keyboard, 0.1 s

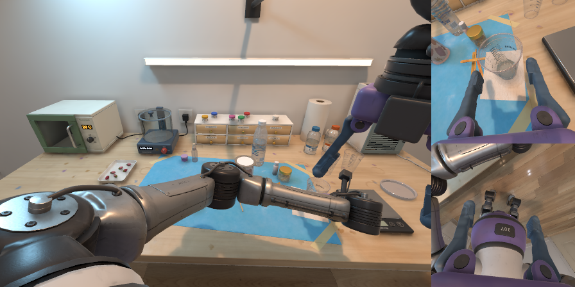R 195 165 184, 0 100 0, 69 0 -73, 100. L 338 455 462, 9 56 82, 99 0 -10, 84. Camera 519, 0 48 88, 100 0 0

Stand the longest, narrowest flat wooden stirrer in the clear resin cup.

L> a19 f2 s3 k4
